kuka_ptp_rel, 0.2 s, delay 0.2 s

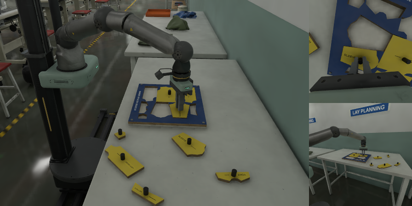R joints 41 63 18 46 -17 72 -51, 625 -399 36, 0 0 -100, -39 92 0, 12. Torso joints 494. Base. Camera 588 -1271 541, -6 87 -49, 100 7 0

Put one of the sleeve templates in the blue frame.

PTP_REL {A1 0.00, A2 0.05, A3 0.00, A4 -0.05, A5 0.00, A6 0.01, A7 0.00}
GRIP(0.0)
